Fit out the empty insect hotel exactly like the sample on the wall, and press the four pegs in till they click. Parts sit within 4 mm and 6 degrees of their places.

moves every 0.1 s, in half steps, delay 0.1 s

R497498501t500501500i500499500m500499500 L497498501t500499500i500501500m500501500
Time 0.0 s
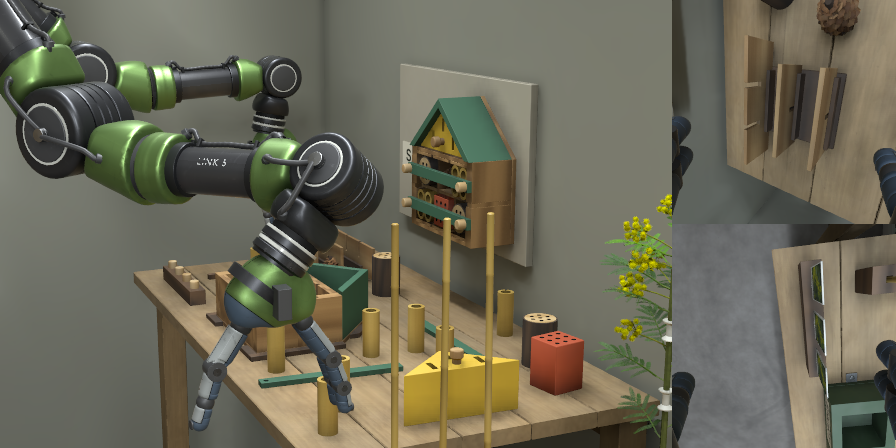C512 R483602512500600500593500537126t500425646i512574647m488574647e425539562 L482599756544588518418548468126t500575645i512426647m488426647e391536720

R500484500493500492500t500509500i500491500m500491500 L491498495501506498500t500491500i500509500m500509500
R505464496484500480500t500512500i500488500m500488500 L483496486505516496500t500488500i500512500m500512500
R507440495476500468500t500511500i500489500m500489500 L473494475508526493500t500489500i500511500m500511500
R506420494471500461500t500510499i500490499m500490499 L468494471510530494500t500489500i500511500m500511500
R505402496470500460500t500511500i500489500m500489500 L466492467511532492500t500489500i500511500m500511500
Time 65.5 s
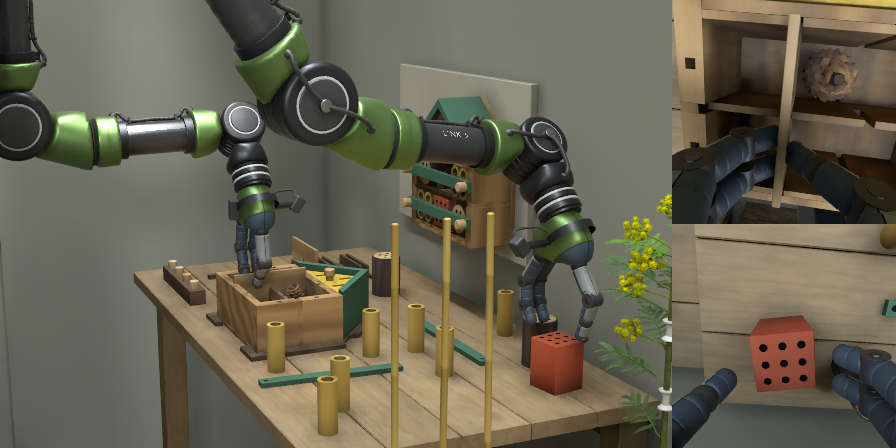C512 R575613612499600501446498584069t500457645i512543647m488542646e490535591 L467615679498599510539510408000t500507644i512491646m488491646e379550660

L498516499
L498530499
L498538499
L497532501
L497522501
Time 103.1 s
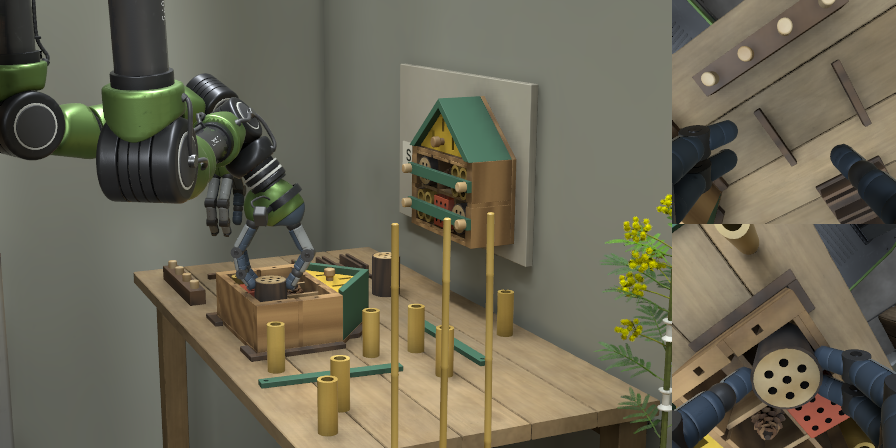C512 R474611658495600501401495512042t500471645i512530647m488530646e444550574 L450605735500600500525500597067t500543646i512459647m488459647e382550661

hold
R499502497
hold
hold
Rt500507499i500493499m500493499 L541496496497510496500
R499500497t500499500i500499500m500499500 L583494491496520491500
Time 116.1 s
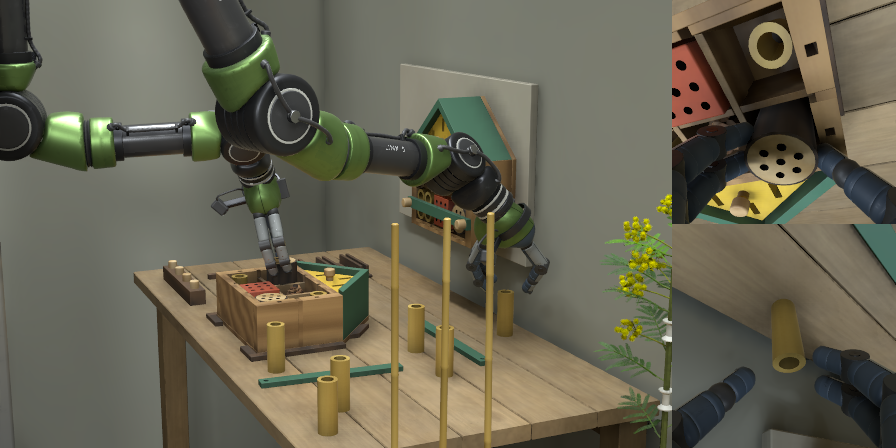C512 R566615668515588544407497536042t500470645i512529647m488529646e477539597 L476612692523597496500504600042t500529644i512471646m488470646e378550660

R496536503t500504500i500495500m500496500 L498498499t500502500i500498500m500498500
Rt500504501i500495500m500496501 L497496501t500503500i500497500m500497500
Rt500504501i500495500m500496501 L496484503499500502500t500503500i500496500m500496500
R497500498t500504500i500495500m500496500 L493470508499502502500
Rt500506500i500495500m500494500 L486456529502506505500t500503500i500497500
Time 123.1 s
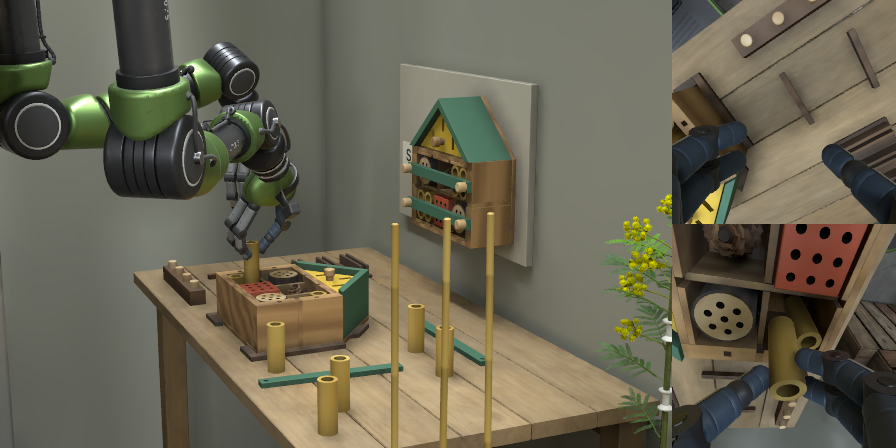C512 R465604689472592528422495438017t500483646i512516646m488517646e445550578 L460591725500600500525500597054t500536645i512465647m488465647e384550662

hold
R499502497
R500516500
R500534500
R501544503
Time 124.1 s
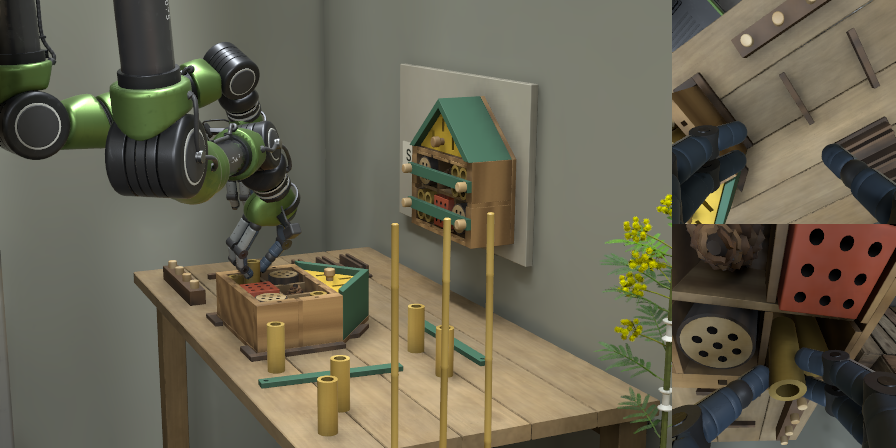C512 R465613689472592528422495438017t500483646i512516646m488517646e446550579 L460591725500600500525500597054t500536645i512465647m488465647e384550662

hold
R500498500t500505498i500496498m500497499 Lt500495500i500505500m500505500
R500496500t500501500i500499500m500499500
Rt500499500i500501500m500501500 Lt500495500i500505500m500505500
R499494497t500497500i500503500m500503500 Lt500498500i500502500m500502500
R504488493500502500500t500496500i500504500m500504500 Lt500495499i500504499m500504499
R509480484497508501500t500492500i500507500m500507500 Lt500498500i500502500m500502500
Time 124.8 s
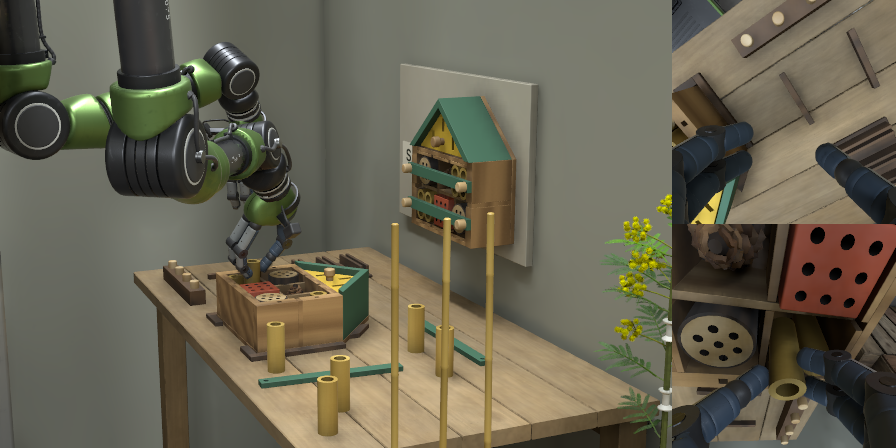C512 R465612689472592528422495438021t500481646i512518647m488519647e446550579 L460591725500600500525500597045t500531645i512470647m488470647e384550662

R528480463493518501500t500490500i500510500m500509500 Lt500495499i500504499m500504499
R548484440487530499500 Lt500501500i500499500m500499500
R562492418483538502500
R568494407481544501500
R568494400481546501500 Lt500501501
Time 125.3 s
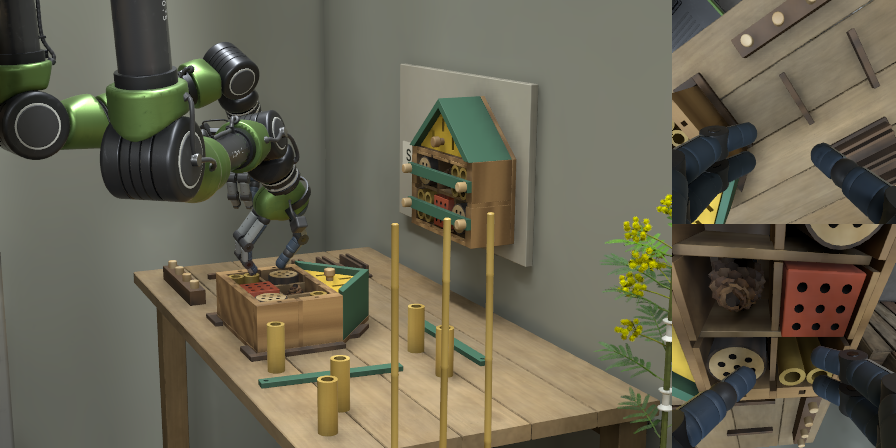C512 R472609682475593526414492449041t500470646i512528647m488528647e445550575 L460591725500600500525500597040t500529645i512472646m488472646e384550662

R564494398479548500500
R558494397478548502500
R553494397480548503500
R549494397480548503500
R547494396480548503500
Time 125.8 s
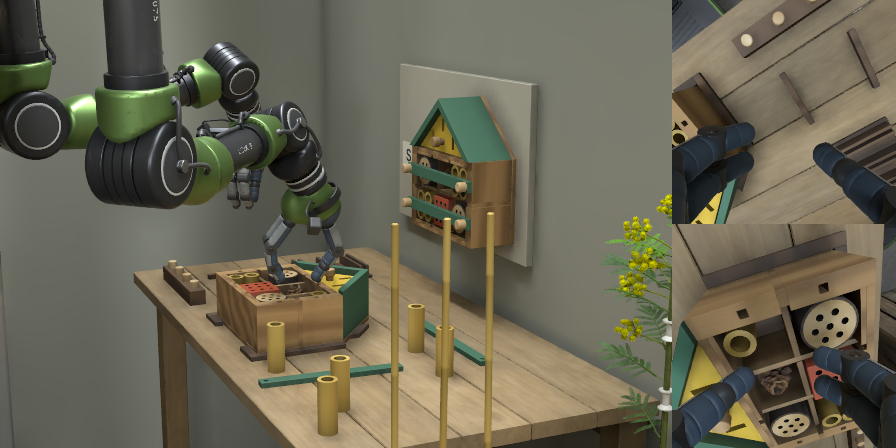C512 R485608662482596521403486481042t500470646i512529647m488529647e442550568 L460591725500600500525500597042t500530646i512471646m488471646e384550662

R543494396480548503500
R538496395482548504500
R534496395482548504500
R528496397482548504500 L500500491500502500500
R526494397482548504500 L507502456500508500500
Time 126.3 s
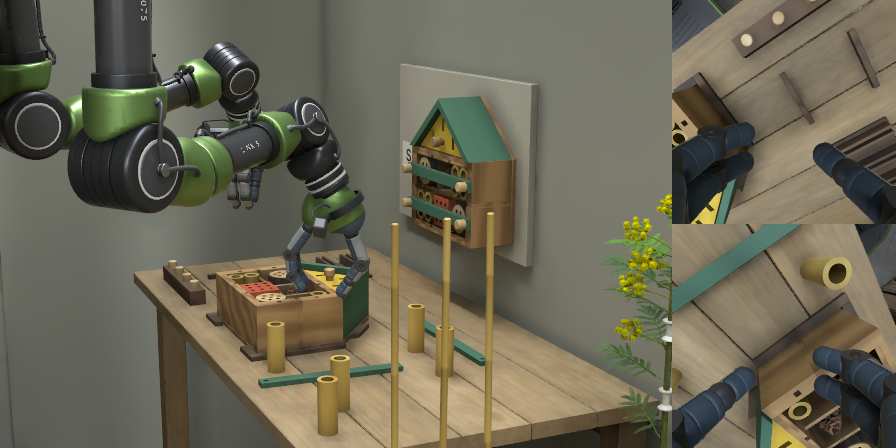C512 R494607641485598514403483517042t500470646i512529647m488529647e439550563 L460591725500600500525500597042t500530646i512471646m488471646e384550662

R523494398483548506500 L513504411499516502500
R518494398483548506500 L519508377497520501500
R516494399483548506500 L521510360497522501500
R510496400484548505500 L523512357498522499500
R509496402484548505500 L523514357498522499500
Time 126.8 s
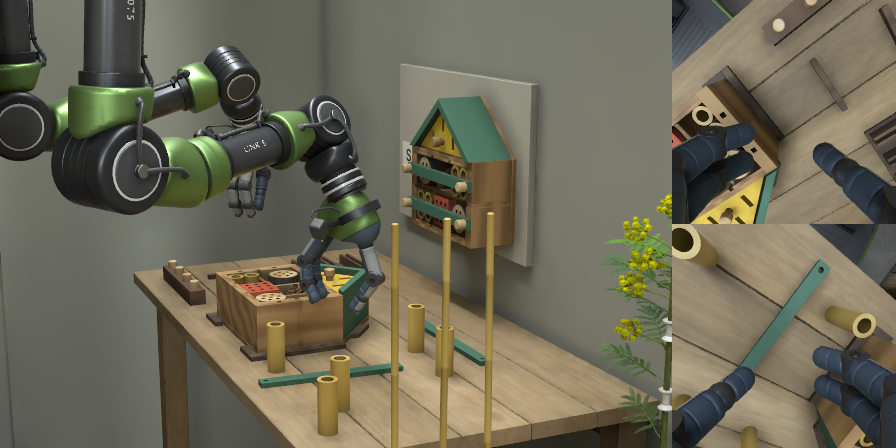C512 R499606620485599508415483550042t500470646i512529647m488529647e435550560 L463593709499600500534500594042t500530646i512471646m488471646e379550660

R506496404484548505500 L522516359497522501500
R502494407484548507500 L522518359497522501500
R497494407484548507500 L523520357497522501500
R495494408484548507500 L523522357497522501500
R491496410484548507500 L523524357497522501500
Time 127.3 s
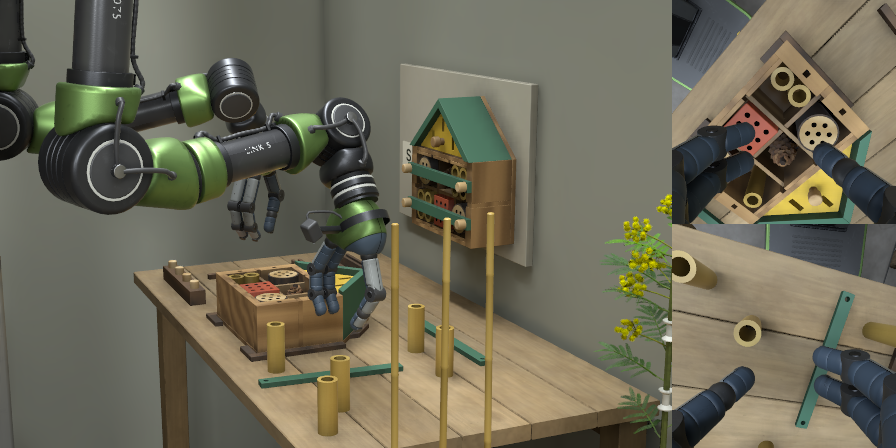C512 R501606601483598503437486577042t500470646i512529647m488529647e431549560 L468596681499600500548501588042t500530646i512471646m488471646e375550661

R488496411485548506500 L523528357496522500500
R486496414485548506500 L522530359496522500500
R483496417485548506500 L521534360497522501500
R481500423486548508500 L521538360497522501500
R480510429489544508500 L520544367497522501500
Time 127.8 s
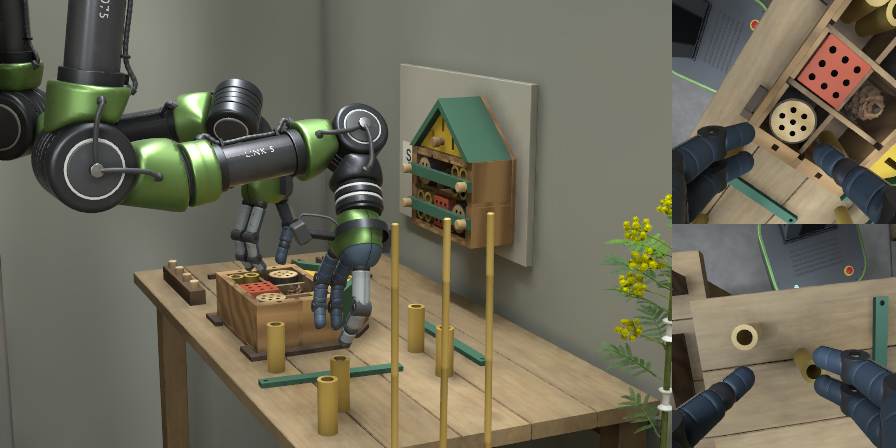C512 R499605583479598501467493594042t500470646i512529647m488529647e427549561 L474602652498600499561502579042t500530646i512471646m488471646e381550662

R486538451490530506500 L518552386497518501500
R491560472 L514556414497514501500
R494556490 L506544448
L502524476
hold
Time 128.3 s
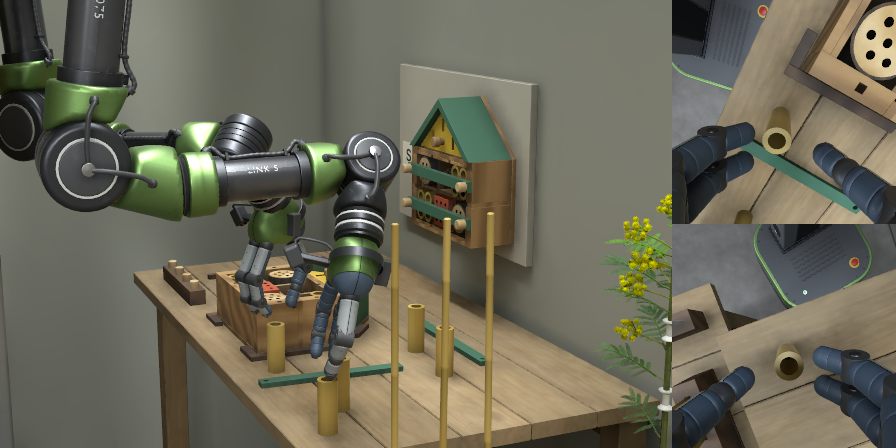C512 R497612573475597499487497599042t500470646i512529647m488529647e427549563 L477612631497600499570503572042t500530646i512471646m488471646e389550657

hold
hold
R497500501
L498510499t500494500i500504501m500504501
L497532501499502497500
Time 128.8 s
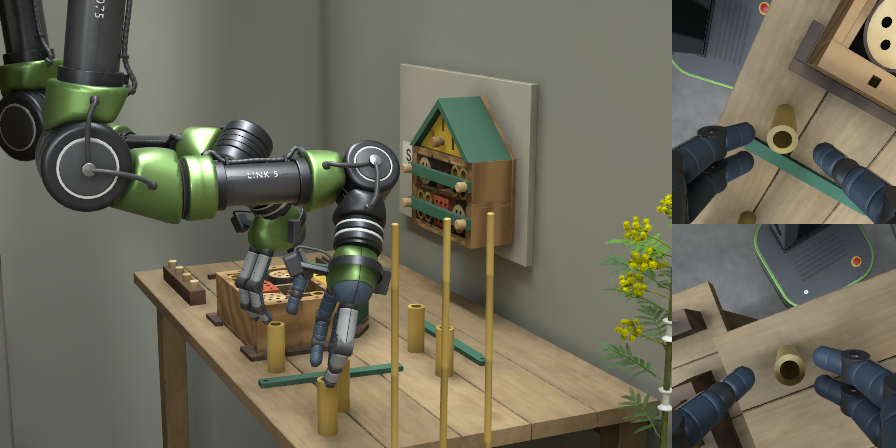C512 R497614573476597499487498599042t500470646i512529647m488529647e427549563 L478613630497600498570503571042t500530646i512471646m488471646e390550657

L497540501i500504500m500504500
Lt500494500i500506500m500506500
L497514501t500494500i500506500m500506500
Lt500494500
Lt500494500i500506500m500506500
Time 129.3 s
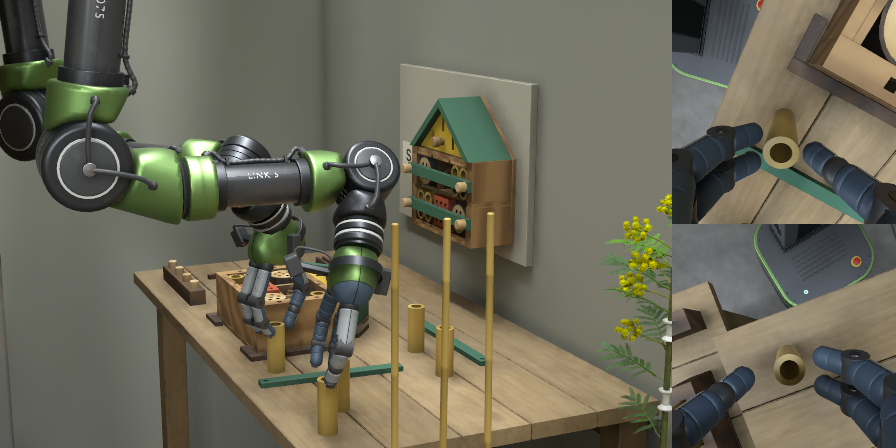C512 R497614573476597499487498599042t500470646i512529647m488529647e427549563 L478618630498600498571503571027t500521646i512477647m488478647e390550657

Lt500494500i500506500m500506500
Lt500494500i500506500m500506500
Lt500497499i500502499m500502499
L497490501t500494497i500504498m500504498
L498476503t500491495i500506497m500506497
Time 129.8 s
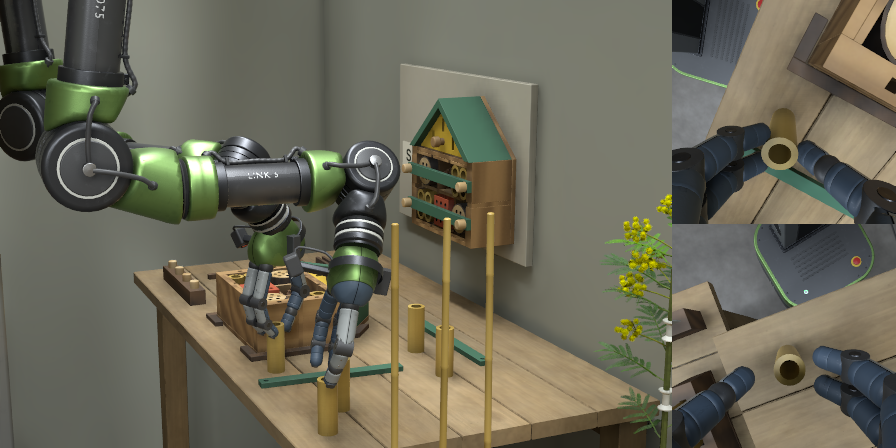C512 R497614573476597499487498599042t500470646i512529647m488529647e427549563 L478618630498600498571503571018t500517647i512482648m488482648e390550657

L501452510t500491496i500507497m500507497
L504430521t500491497i500508498m500508498
L509412537i500508497
L514404553m500507498
L520404571
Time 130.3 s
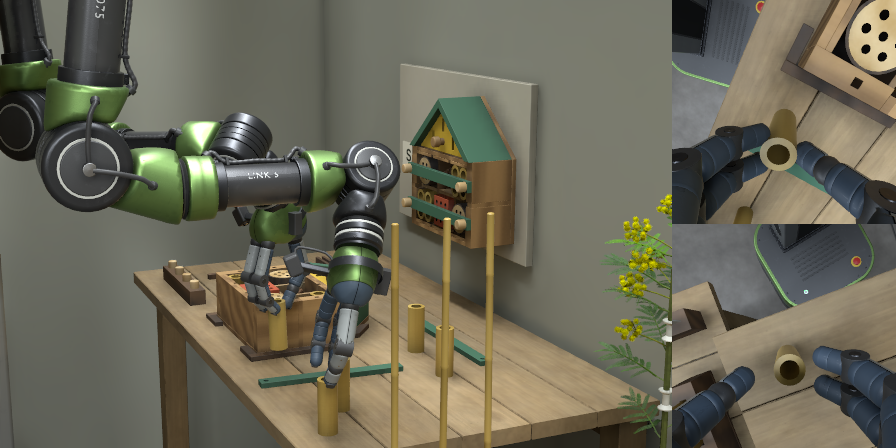C512 R497614573476597499487498599042t500470646i512529647m488529647e427549563 L478609633499600498571503571016t500516645i512482647m488483647e389550658

L524414584
L528434596
L531462604
L528494596
L520522571
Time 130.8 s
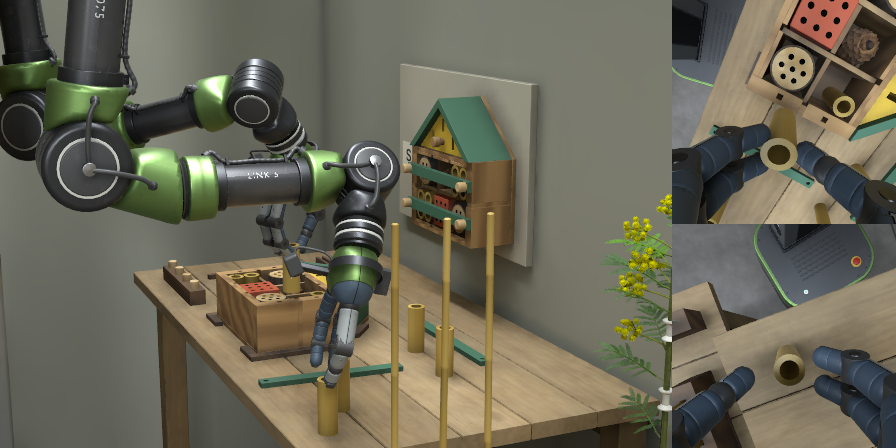C512 R497614573476597499487498599042t500470646i512529647m488529647e427549563 L484593650498600497571503571016t500516645i512482646m488483647e389550659

L510532543
L503524520
hold
hold
hold
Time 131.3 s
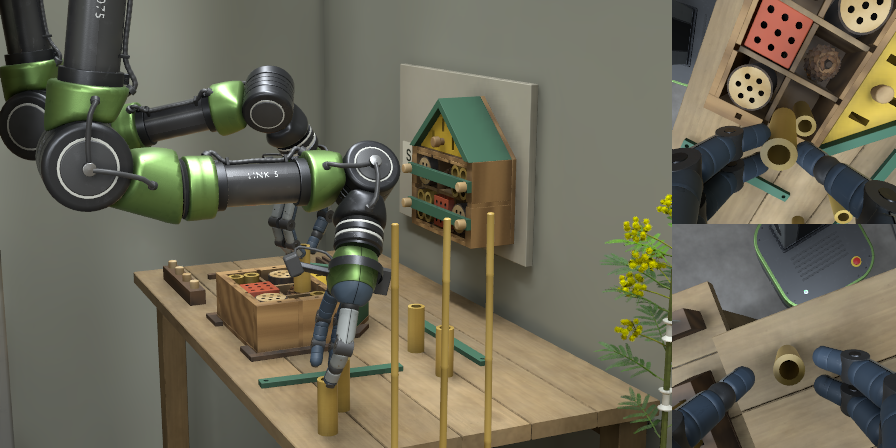C512 R497614573476597499487498599042t500470646i512529647m488529647e427549563 L486597659498600497571503571016t500516645i512482646m488483647e390550660

L495502502498500499500
L493504505496500500500
hold
L494504503
L496508500
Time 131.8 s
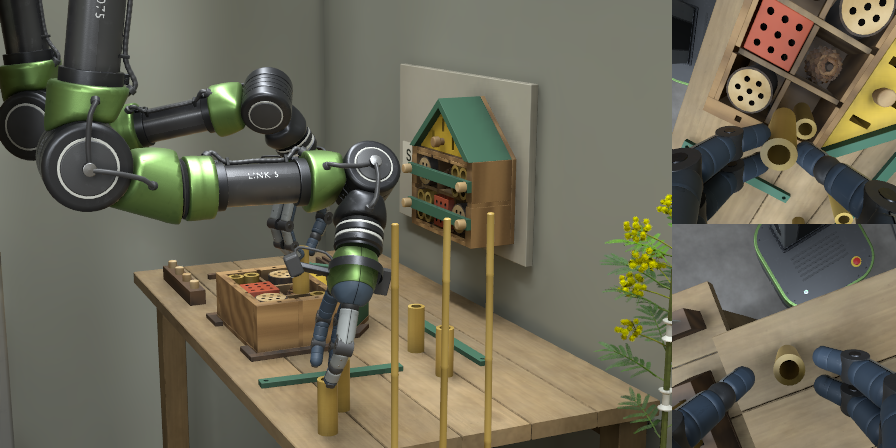C512 R497614573476597499487498599042t500470646i512529647m488529647e427549563 L486598660498600496571504571016t500516645i512482646m488483647e389550660

L497512501
L500512500
L503508502
L503504502
L505504503
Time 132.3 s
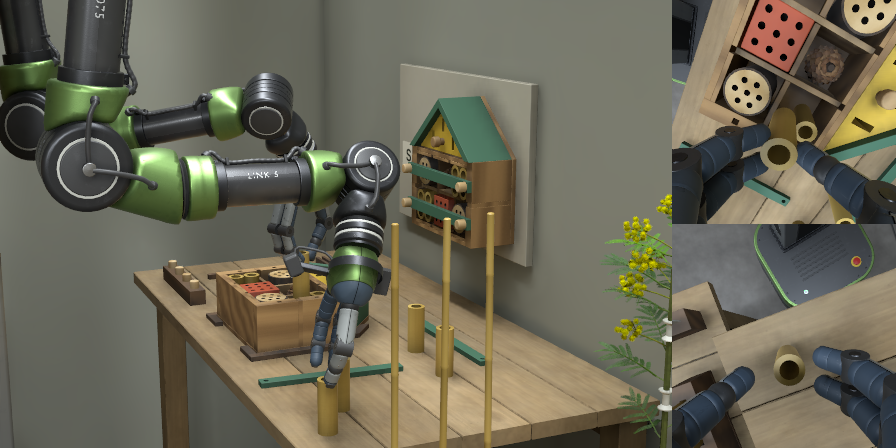C512 R497614573476597499487498599042t500470646i512529647m488529647e427549563 L486600660498600496571504571016t500516645i512482646m488483647e389550660

L502504501
L500508500
L498520499
L498536499
L497548498
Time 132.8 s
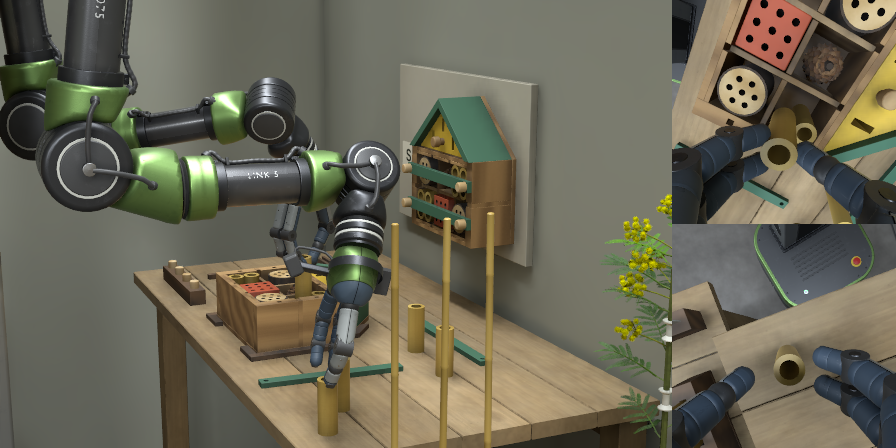C512 R497614573476597499487498599042t500470646i512529647m488529647e427549563 L487602660498600496571504571016t500516645i512482646m488483647e390550660

L495552497
L496544495
L497534496
L497520498
hold
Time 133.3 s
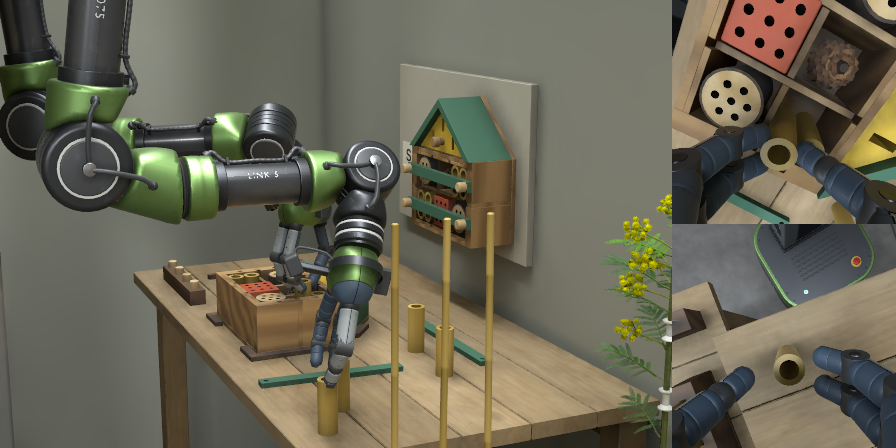C512 R497614573476597499487498599042t500470646i512529647m488529647e427549563 L487611660498600496571504571016t500516645i512482646m488483647e390550660

hold
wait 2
Lt500496499i500504499m500504499
L498498499t500500501i500501500m500501500
L498496499t500501500i500498500m500498500
L498494499t500502500i500497500m500497500
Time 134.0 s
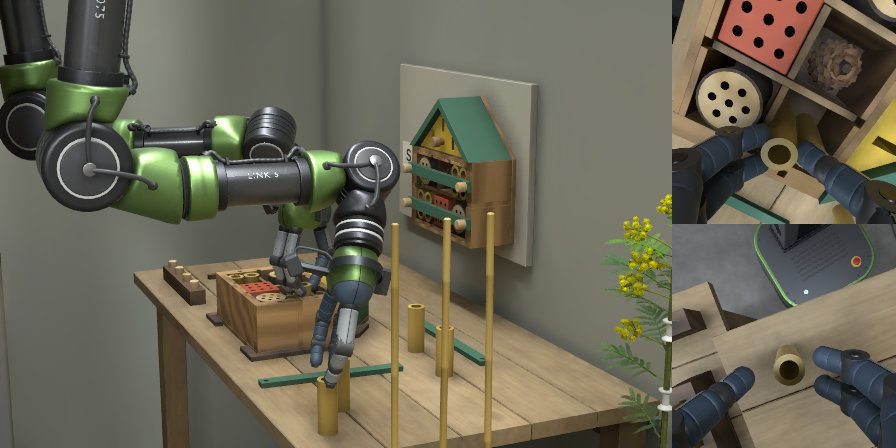C512 R497614573476597499487498599042t500470646i512529647m488529647e427549563 L487612660498600496571504571018t500517646i512482647m488483647e389550660

L500484500t500503499i500496500m500496500
L506476497500504500500t500509499i500492500m500492500
L532468493500512500500t500512500i500490500m500490500
L560468488500522500500i500494500m500492500
L591472480500532500500i500497500
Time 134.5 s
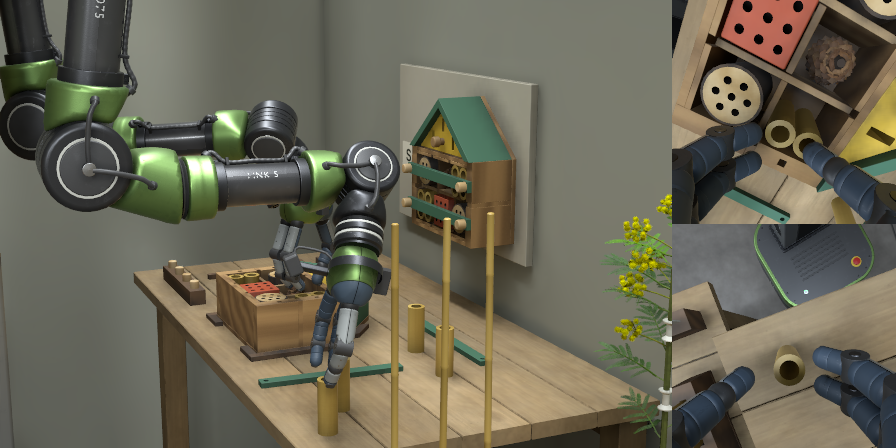C512 R497614573476597499487498599042t500470646i512529647m488529647e427549563 L488609659498600496572504569033t500525645i512474647m488475647e391550660

L609482477502538501500t500502500m500499500
L620490474503542499500
L626500472504542497500
L624510471502542497500
L619518473502542497500
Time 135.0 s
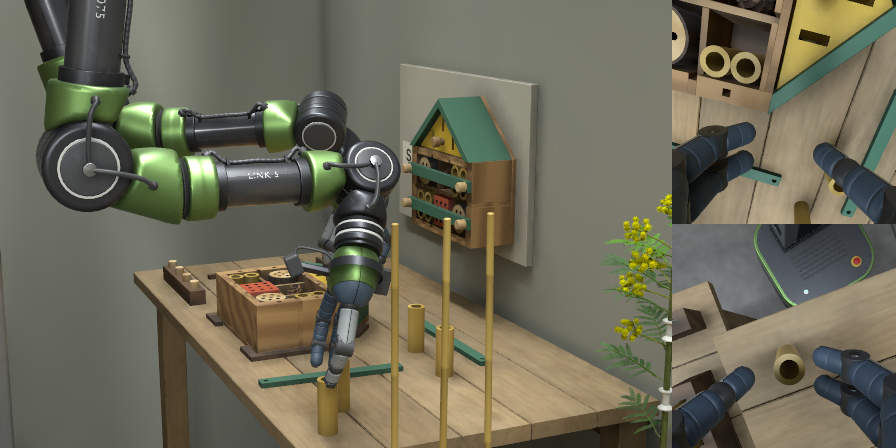C512 R497614573476597499487498599042t500470646i512529647m488529647e427549563 L510606655497600498587504549042t500530646i512471647m488471647e410546658

L597530479501536498500
L572538486501528498500
L542532491
hold
L503506499
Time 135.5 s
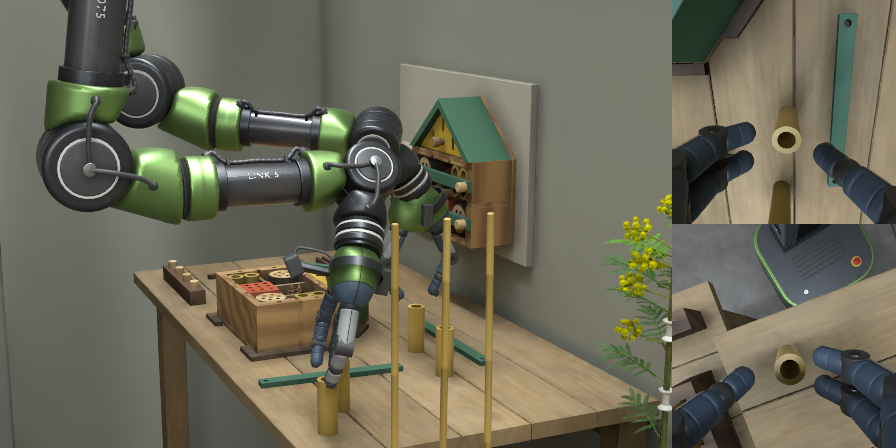C512 R497614573476597499487498599042t500470646i512529647m488529647e427549563 L529612651496600500596504528042t500530646i512471647m488471647e430538656

hold
hold
hold
hold
hold
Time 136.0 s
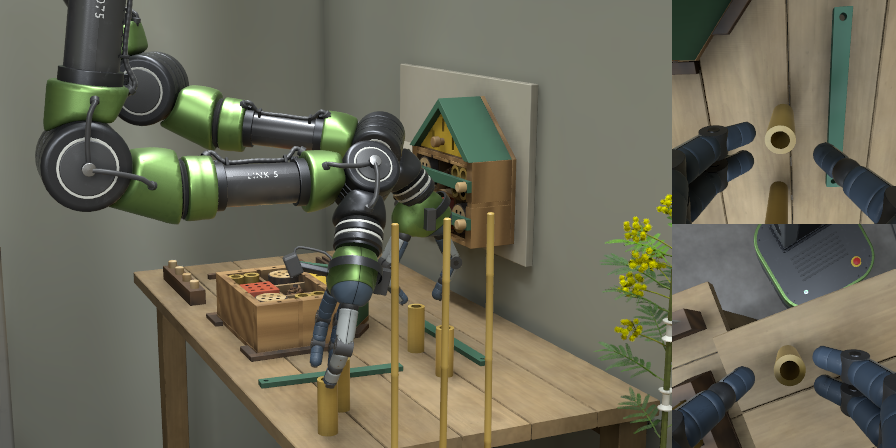C512 R497614573476597499487498599042t500470646i512529647m488529647e427549563 L530613651497600500596503527042t500530646i512471647m488471647e430537656

hold
hold
L495520502t500494500i500505500m500506500
L493538501
L494538499i500505500m500506500
L496524500t500494500i500505500m500506500
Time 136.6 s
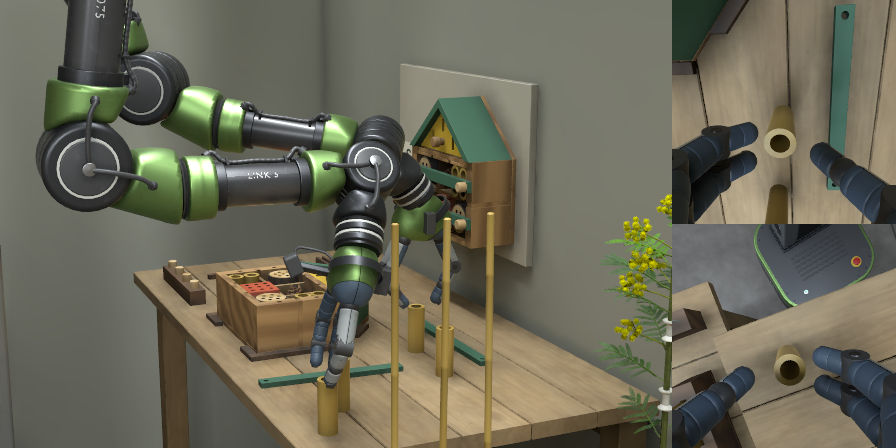C512 R497614573476597499487498599042t500470646i512529647m488529647e427549563 L529616651497600500596503527035t500526646i512474647m488475647e431537656

Lt500494500i500505500m500506500
Lt500494500i500505500m500506500
Lt500494500i500505500m500506500
Lt500494500i500505500m500506500
Lt500499500i500505500m500502500
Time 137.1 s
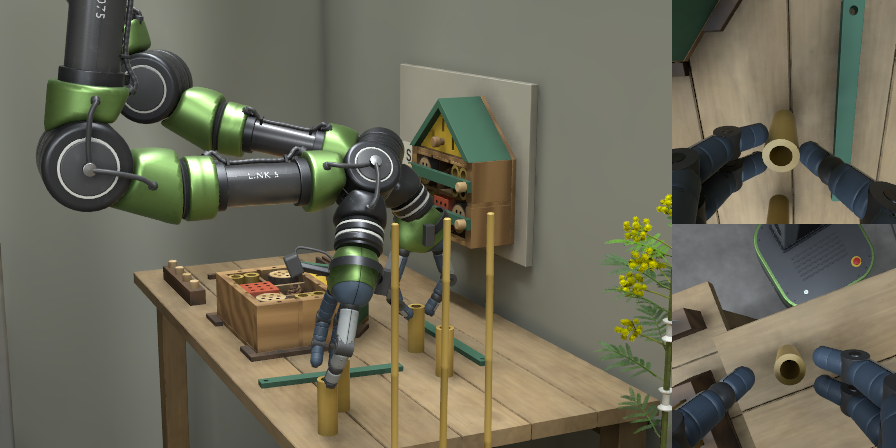C512 R497614573476597499487498599042t500470646i512529647m488529647e427549563 L529619651497600500596503527020t500519646i512481647m488482647e432536656

L497494501t500497499i500502500m500503499
L495480502t500494497i500503498m500505497
L488458505t500490496i500505498m500508497
L470430513498498499500t500490496i500507497m500508497
L451408523498496499500
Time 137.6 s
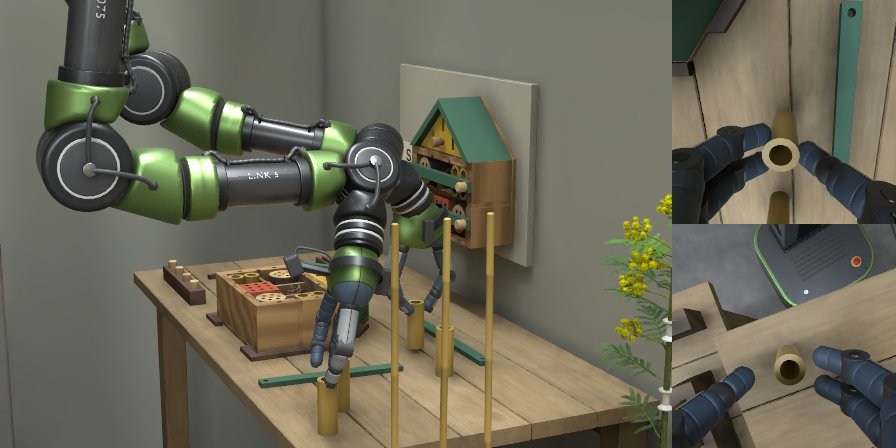C512 R497614573475597499487498599042t500470646i512529647m488529647e427549563 L529616651497600499596503527017t500517645i512482647m488483647e430537656

L426400534500494500500
L406402541500492500500
L390414548500490500500
L380430554499488502500
L372456556501488503500
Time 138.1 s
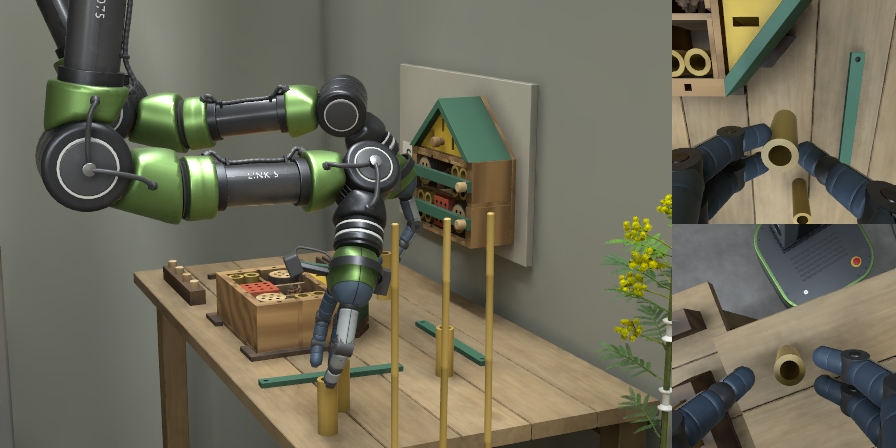C512 R497614573476597499487498599042t500470646i512529647m488529647e427549563 L515598657499600499595502531016t500516645i512483647m488483647e413545659

L372482556501488503500
L393512548501490503500
L423532535
L455532518
L479522509500498500500
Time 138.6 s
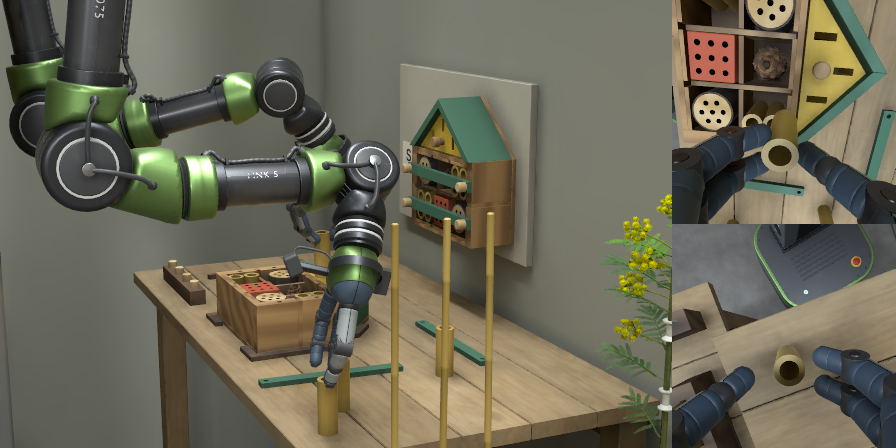C512 R497614573476597499487498599042t500470646i512529647m488529647e427549563 L492595667498600499593502538016t500516645i512483647m488483647e392550661

hold
hold
R498498499 L498500499502500501500
hold
hold
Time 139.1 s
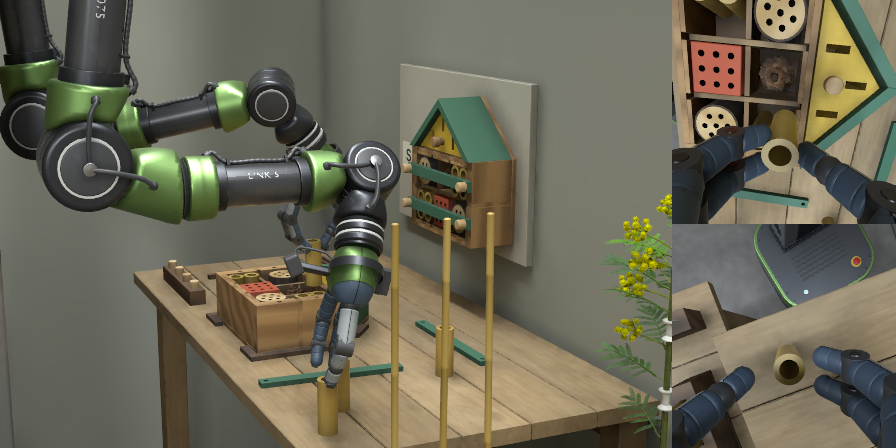C512 R497614573476597499487498599042t500470646i512529647m488529647e427549563 L490598669498600499592503539016t500516645i512483647m488483647e389550661

hold
L495500502499500502500
L491500504497500505500
L491502504
hold
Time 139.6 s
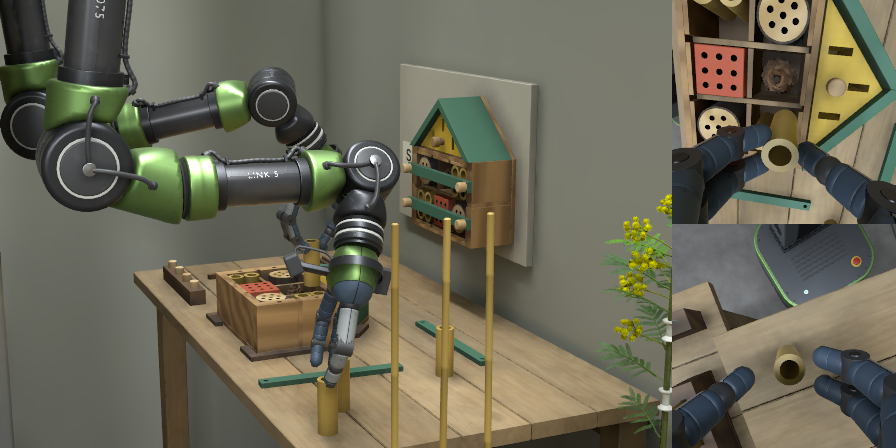C512 R497614573476597499487498599042t500470646i512529647m488529647e427549563 L489598669496600498592504539016t500516645i512483647m488483647e389550661

hold
L498500499
L498506499
L498512499
L499512497
L500508496
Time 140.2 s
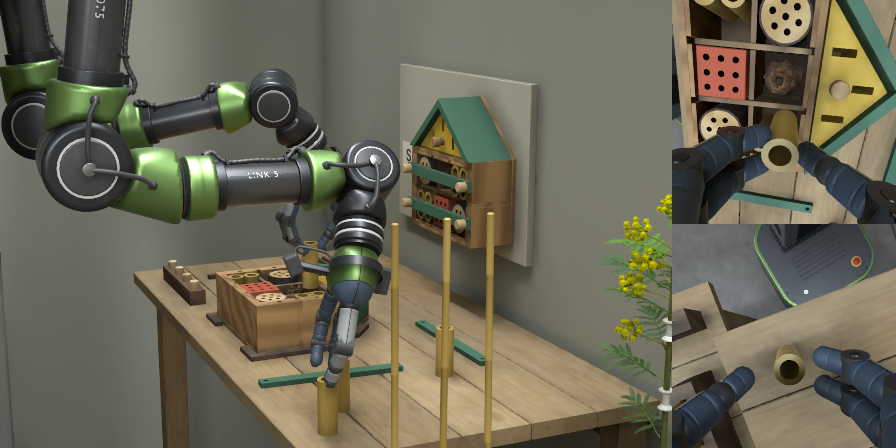C512 R497614573476597499487498599042t500470646i512529647m488529647e427549563 L489599669495600498592506539016t500516645i512483647m488483647e390550661

L501504494
L502504492
L501504494
L499508497
L498520499
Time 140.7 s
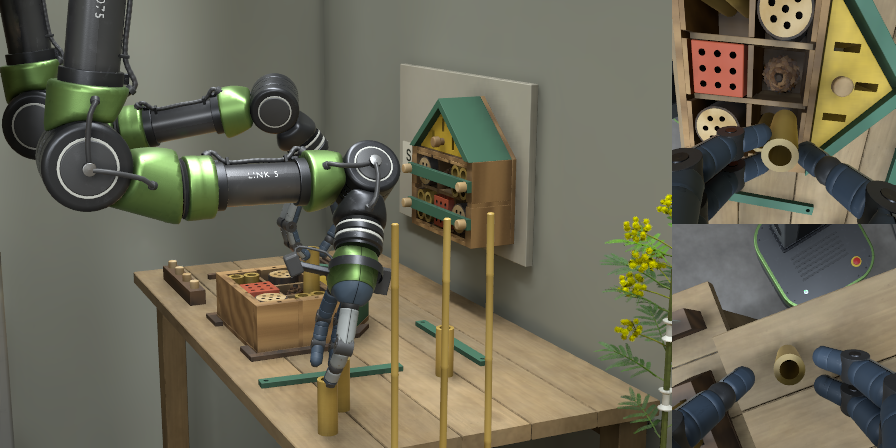C512 R497614573476597499487498599042t500470646i512529647m488529647e427549563 L490601668495600498592506539016t500516645i512483647m488483647e390550661

L497534501
L499546502
L500550504
L500544504
L498534503
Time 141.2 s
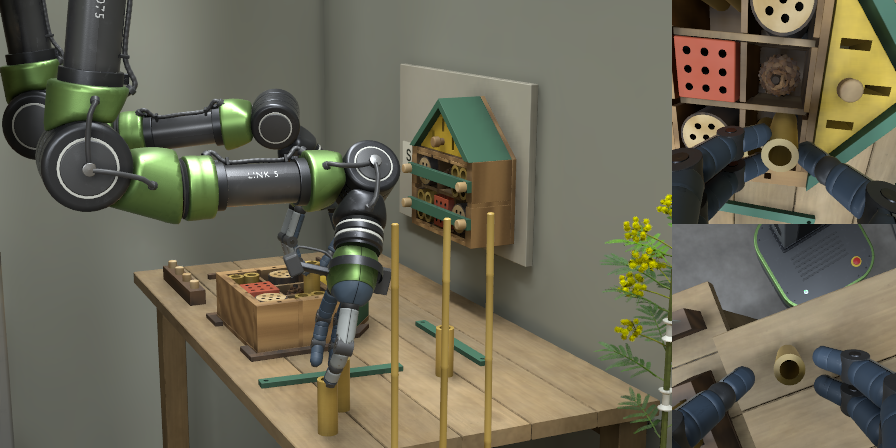C512 R497614573476597499487498599042t500470646i512529647m488529647e427549563 L490607668495600498592506538016t500516645i512483647m488483647e390550661

L499520502
hold
hold
hold
R496520503t500505500i500496500m500496500 Lt500494498i500506498m500506498
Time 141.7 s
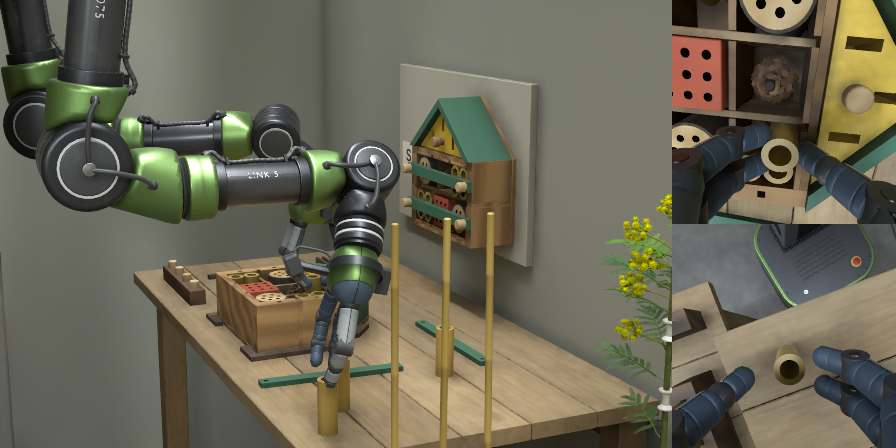C512 R497614573476597499487498599042t500470646i512529647m488529647e427549563 L490612668495600498592506539016t500516645i512483647m488483647e390550661

R496538503t500506500i500495500m500495500 L498498499t500498499i500502499m500502499
R496538503503500499500i500495500m500495500 Lt500501500i500499500m500499500
R499524502t500506500i500495500m500495500 L497494501t500502500i500498500m500498500
Rt500506500i500495500m500495500 L494484503500498500500t500503500i500497500m500497500
R497502501t500506500i500495500m500495500 L489472512500494500500t500504500i500496500m500496500
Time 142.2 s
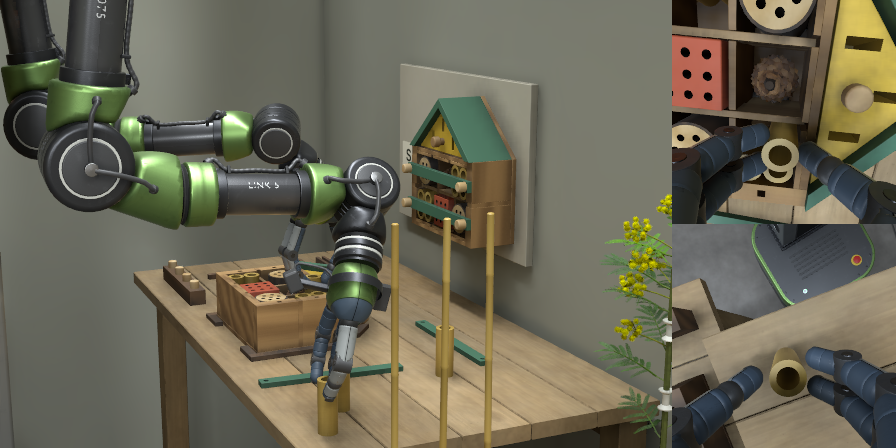C512 R497619574476597500487497599029t500477646i512523647m488523647e428549564 L490612668495600498592505539020t500519645i512481647m488482647e390550661

Rt500506500i500495500m500495500 L470462533500486500500
Rt500506500i500495500m500495500 L451460559500478500500i500499500
Rt500506500i500495500m500495500 L430466584500470500500t500502500
R497496501t500502499i500499500m500499500 L418474601499464502500t500501500
R497480501t500505497i500496498m500497498 L410484610501460503500
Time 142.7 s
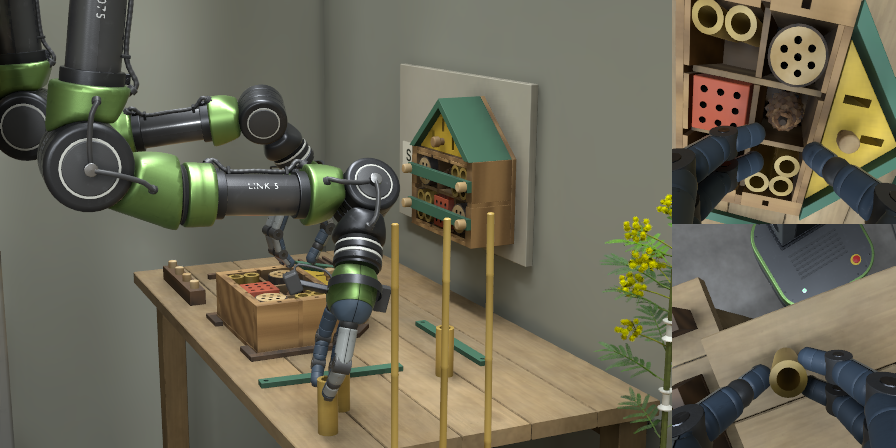C512 R497619574476597500487497599018t500483647i512519647m488518647e427549563 L482605678496600497586505550027t500523645i512478647m488478647e385550661

R497458501t500508496i500494497m500494497 L408492614501460503500
R500426500t500509496i500493497m500493497 L408498614501460503500
R503404504500498500500 L407502613499460502500
R515410527500488500500 L407506613499460502500
R530434556499474502500 L407510613502460501500
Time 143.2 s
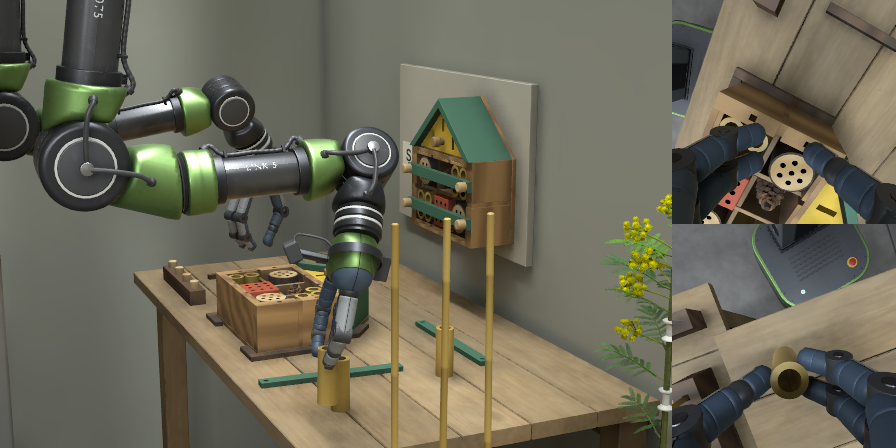C512 R497608574476597500486497599017t500484645i512518646m488518646e427549563 L464604701496600494569507572028t500523645i512478647m488478647e375550658

R542460588499462502500 L407514613502460501500
R548474607500454500500 L408516614502462501500
R543480620500452500500 L410520615501462503500
R533480629500450500500 L408524614501462503500
R522476636502450501500 L409528612499460502500
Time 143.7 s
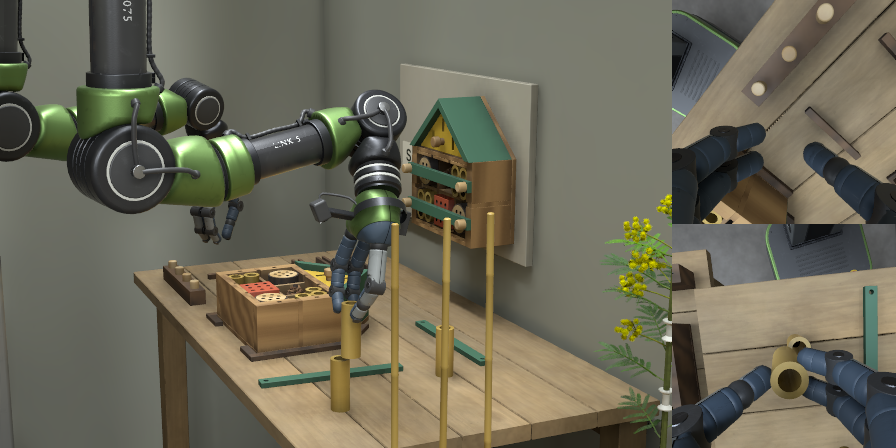C512 R505600593477597493460497592017t500484645i512518646m488518646e437550565 L446607724497600493547508588028t500523645i512478647m488478647e374550654

R511474639502450501500 L409532612500460500500
R499472640503452499500 L410538610500460500500
R489470638503452499500 L412544607502462501500
R477468639503454499500 L427552590501468503500
R468468638502454501500 L443554569501474503500
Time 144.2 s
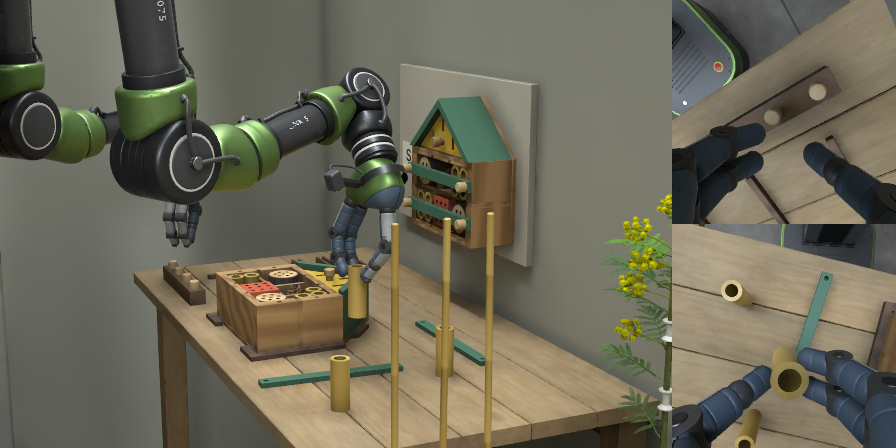C512 R507595621481597485431497572017t500484645i512518646m488518646e449550575 L428614745499600491522509597028t500523645i512478647m488478647e380550658

R459468635502456501500 L466542540
R450466630502456501500 L482522520502492501500
R439464624502456501500
R432462620500458500500 L498500499
R424462615500458500500
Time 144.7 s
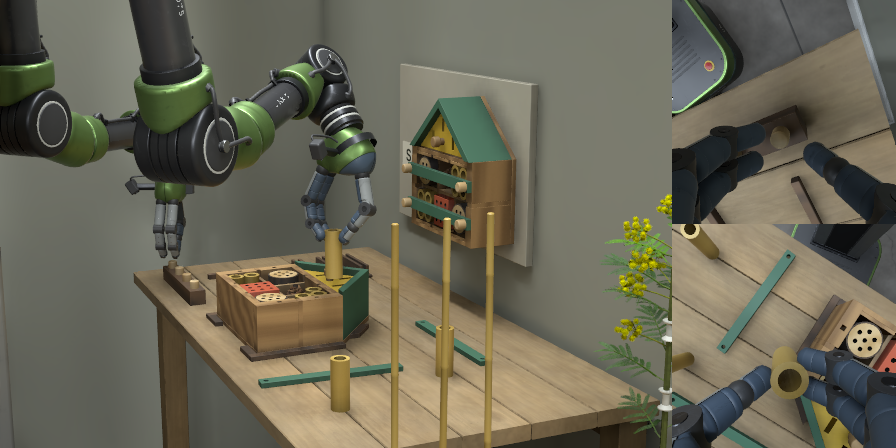C512 R497588648486597480412497547017t500484645i512518646m488518646e453548589 L422621753499600491512509599028t500523645i512478647m488478647e383550663

R421468607502462501500
R437508579502470501500
R456552549502482501500
R479580520
R493582505
